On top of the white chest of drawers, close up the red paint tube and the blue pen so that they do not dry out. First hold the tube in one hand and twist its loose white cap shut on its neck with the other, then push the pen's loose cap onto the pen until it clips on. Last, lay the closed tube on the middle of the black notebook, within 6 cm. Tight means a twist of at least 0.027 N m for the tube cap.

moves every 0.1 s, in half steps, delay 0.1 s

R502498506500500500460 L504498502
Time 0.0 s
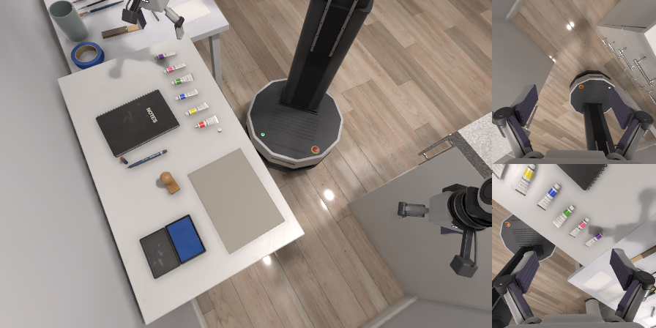C569 R450642394500600500405500531096e434573470 L595642265500600500405500531096e616542327

R506502498498506501460
R516510484496514501460
R528518466491522501469 L503500501
R536526451487528499500
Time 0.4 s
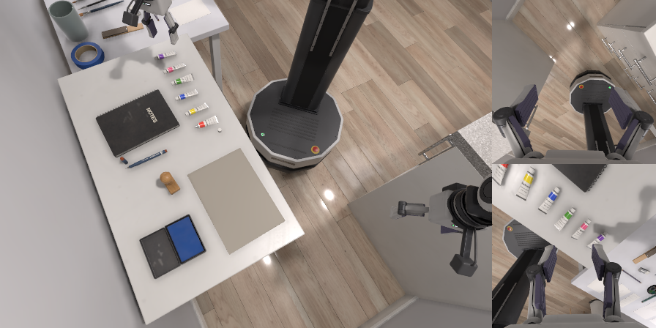C569 R452644392500600499407500537048e434559464 L595641265500600500405500531096e616541327

R541534440484532499500
R545538435483536497500 L501498502
R548538433482538495500
R547536438482538495500
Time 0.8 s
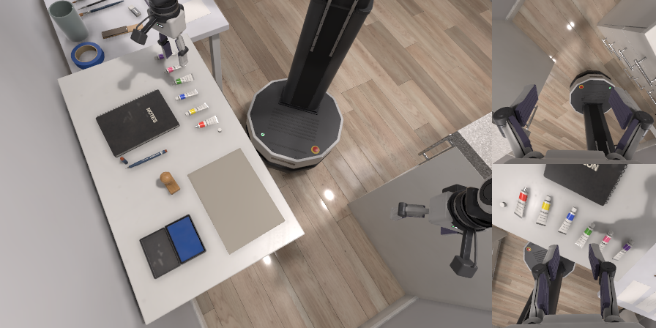C569 R461652378498599489420505560042e444534427 L595642265500600500405500531096e616542327

R545534445484534494500
R540530453485528493500
R533524460487524492500
R528520466488520494500
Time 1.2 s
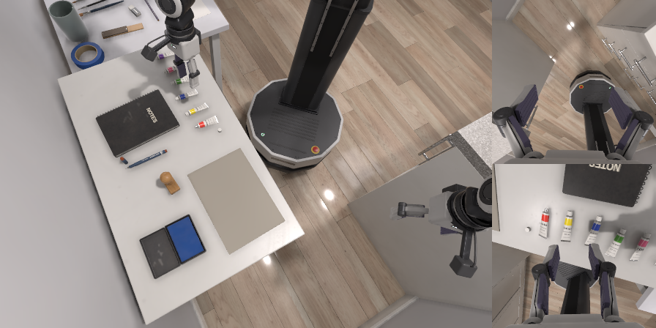C569 R468659368498598481435513575042e455532405 L595642265500600500405500531096e616541327

R520514476492514496500
hold
R504500499497502499500
L502498503
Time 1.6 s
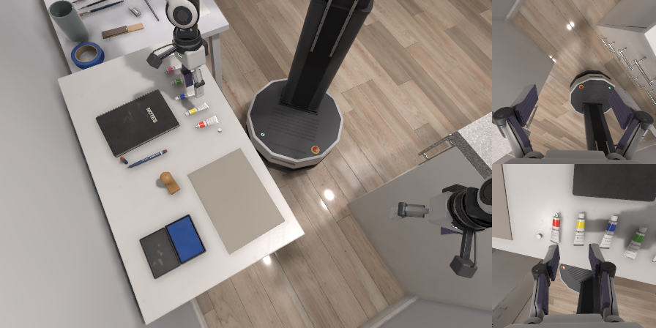C569 R470661364498598478440517578042e458533399 L595642265500600500405500531096e616541327

hold
hold
R503498498
R506500491498502497500
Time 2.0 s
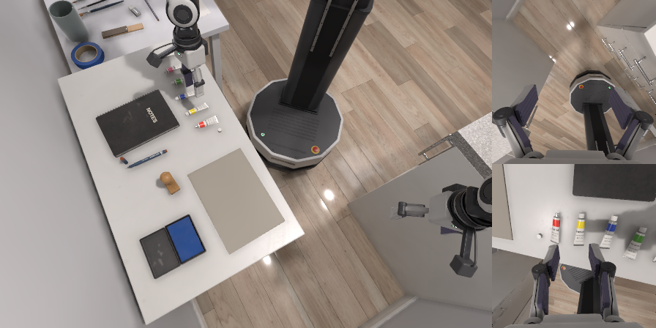C569 R470661364498597477440517578042e458533399 L595642265500600500405500531096e616541327

R508500483497504495500
R511502473495506493500
R516504467497506492500
R522506465499506488500
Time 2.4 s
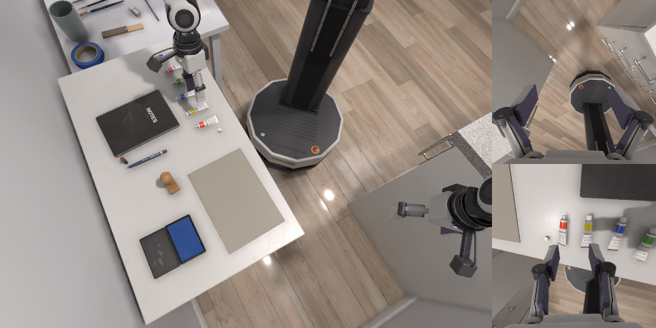C569 R472661360501597475443521579042e460533396 L595642265500600500405500531096e616541327

R523508467502508489500
R524510471506508488500
R524514479512508489500
R519516485515508494500
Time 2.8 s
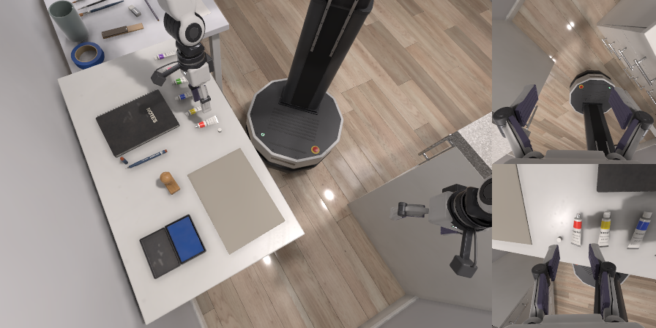C569 R476664353507597479449522583042e467535387 L595642265500600500405500531096e616541327

R515516490519510499500
R507514495519508504500
R500512500520510508500
R498510501516510509500
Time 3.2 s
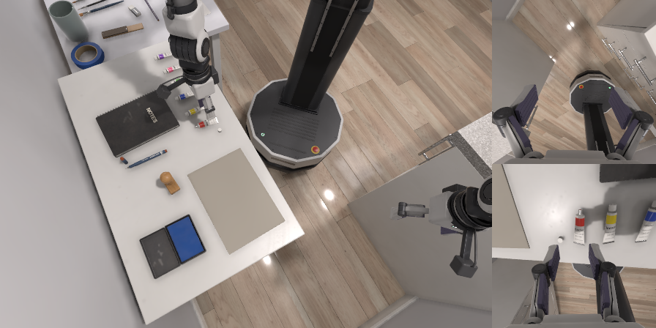C569 R479668351507599491454511588042e477537378 L595642265500600500405500531096e616541327

R497508502513508508500
R497506502510504508500
R497502502505502507500
hold
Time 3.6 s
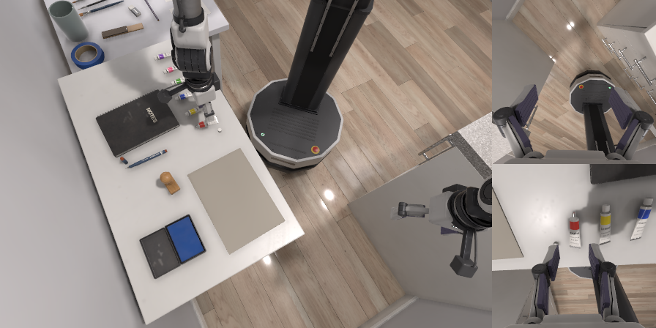C569 R478670350501600500458500591042e482540374 L595642265500600500405500531096e616541327

hold
hold
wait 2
R502496506
hold
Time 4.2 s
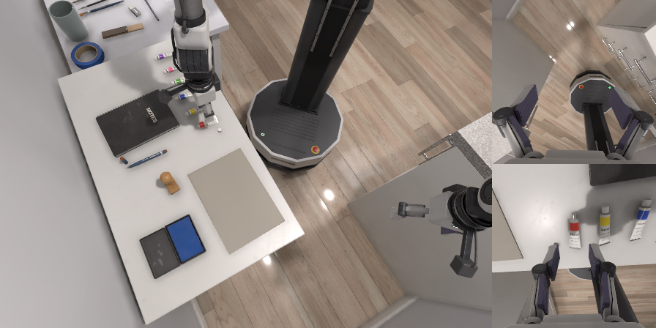C569 R478670350500600500458500591042e483540373 L596642265500600500405500531096e616541327

hold
hold
R490520500
R477542494500502500500
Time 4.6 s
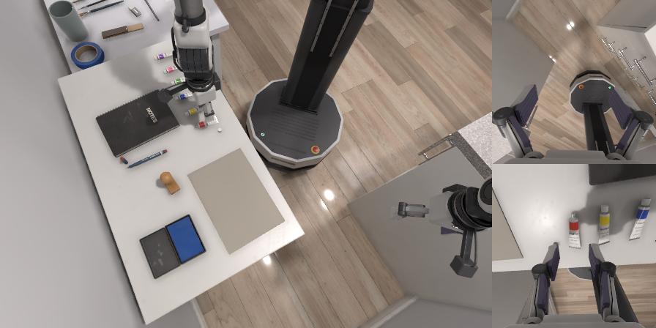C569 R478669350500600500458500591042e482539374 L596642265500600500405500531096e616541327

R475556493
R482558495
R493550500500500500500
R499538503
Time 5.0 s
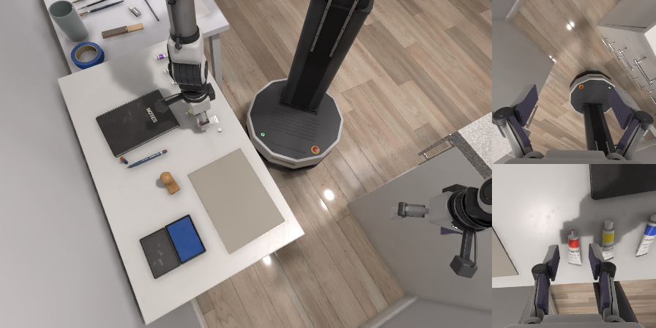C569 R474679349500600500459500591042e479549371 L595642265500600500405500531096e616541327

R502520503
R502506503
hold
hold
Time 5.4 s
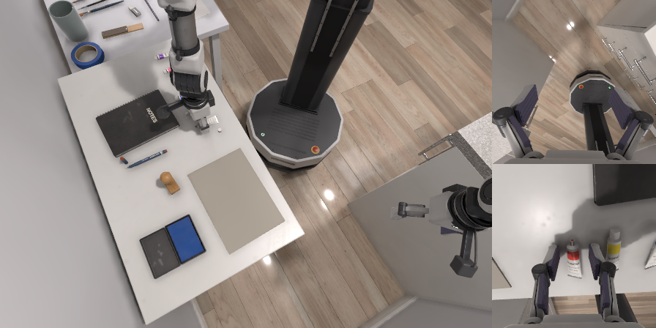C569 R473685349500600500459500591042e479554370 L596642265500600500405500531096e616541327

R501498502500500500475
hold
hold
hold
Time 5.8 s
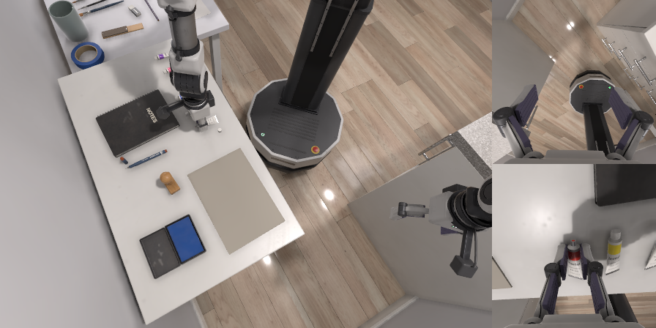C569 R473685348501600500459500591018e479555369 L595642265500600500405500531096e616541327

R501482504498502501500 L491498508503486505460
R501454504498506501500 L472498519510462515460
R506422498500518500500 L453498530520438525460
R514398485500534500500 L440498539530418530460
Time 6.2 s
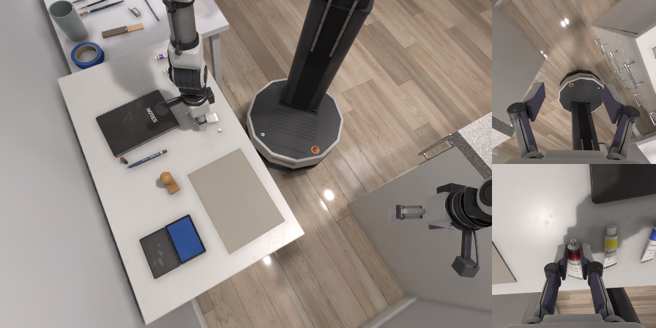C569 R473679348500600500461500592018e479551371 L592642267494600504401493515068e616541327

R527390469500546500500 L430496543540408531474
R539390451500552500500 L427496545551404528500
R549394437502554499500 L424498545560404527500
R555400431502554499500 L424498545565408524500
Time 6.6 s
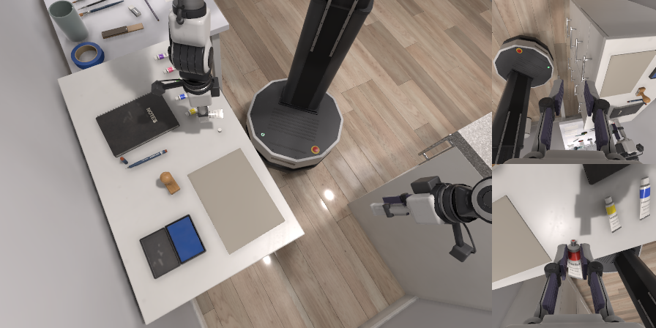C569 R479658341500600499492501600018e487534374 L577641275468593520415481450030e615544326

R558408429502554499500 L422496546571412519500
R561416429499552498500 L422494546579418516500
R564430434499546498500 L422494546586424512500
R565450443499540498500 L424494545591430508500
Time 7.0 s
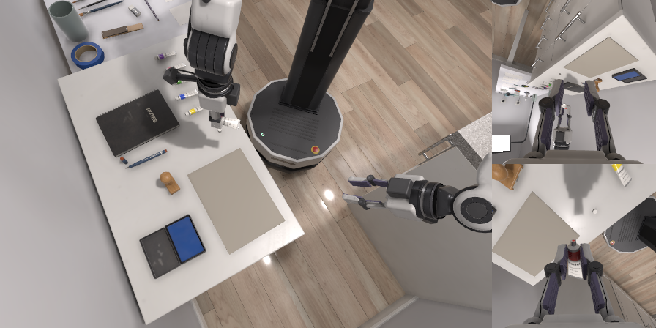C569 R492639325499600500532500595018e508523373 L559641285439570536467519408030e613553324

R560470454499534498500 L425494546595436505500
R551488465499528498500 L425494546599444503500
R539496478498518497500 L422494546605452501500
L424494545608460499500
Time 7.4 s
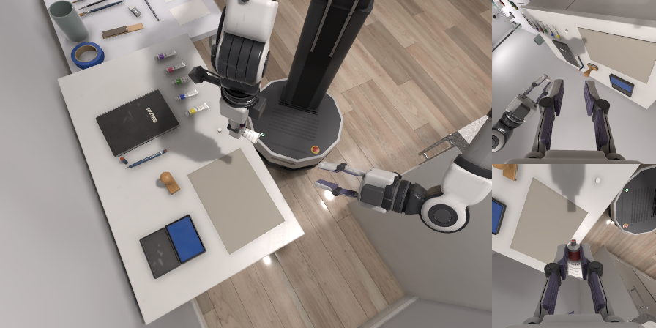C569 R501635318499600500549500587018e517523371 L546640292423545545498569427030e610561323

R506500498499502498500 L425494546609468496500
L427494545609476496500
L433494544601486496500
L446494537590494497500
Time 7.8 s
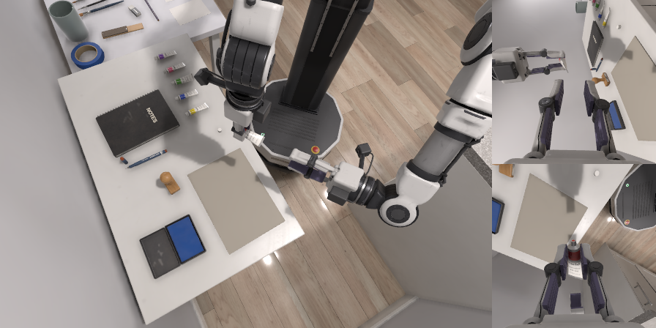C569 R503636317500600500551500586018e519524370 L531639300414512550511599494030e603575325

L454494532564498497500
L457496529533498499500
L467498525513498501500
hold
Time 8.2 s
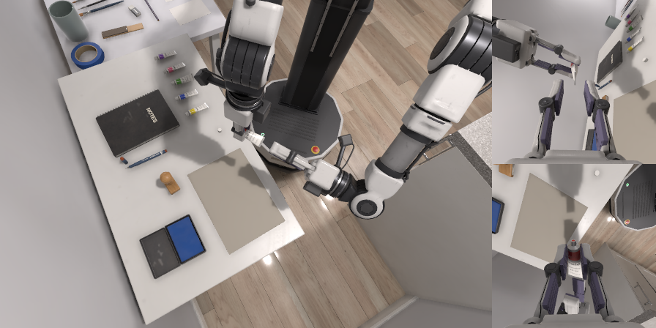C569 R503636317500600500551500586018e519524370 L521638306414495550513594531030e597586328

L497498507
hold
hold
hold
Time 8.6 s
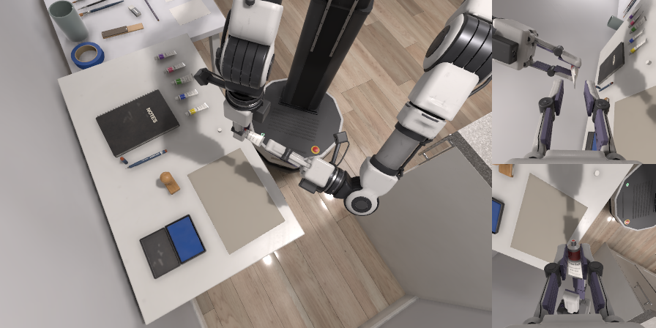C569 R503636317500600500551500586018e519524370 L520638307414494550512594532030e596586329

hold
L502498506
L503496508
hold
hold
